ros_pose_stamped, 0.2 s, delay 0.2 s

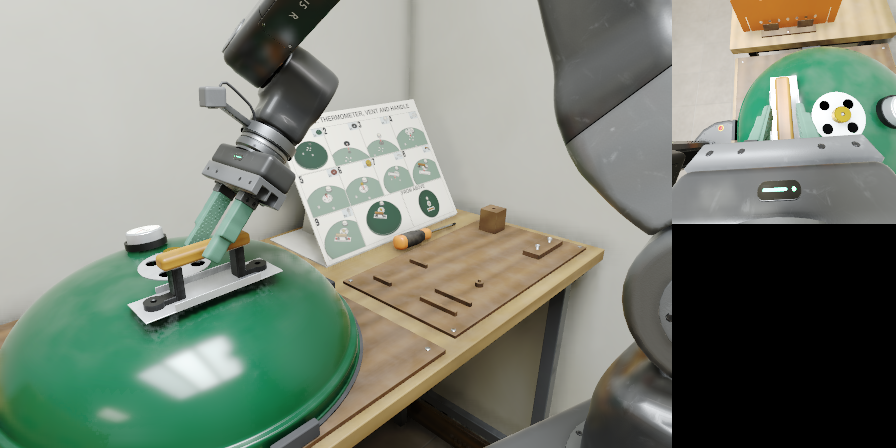R 455 273 187, -20 65 -74, 96 28 -1, 33. Camera -78 359 410, 84 -40 -36, -44 -90 -2
pose: {position: {x: 0.4550, y: 0.2733, z: 0.1867}, orientation: {x: -0.559, y: -0.746, z: -0.215, w: 0.292}}
gripper: {position: 0.0334}

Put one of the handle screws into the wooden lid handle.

pose: {position: {x: 0.4552, y: 0.2733, z: 0.1951}, orientation: {x: -0.559, y: -0.746, z: -0.215, w: 0.292}}
gripper: {position: 0.0333}
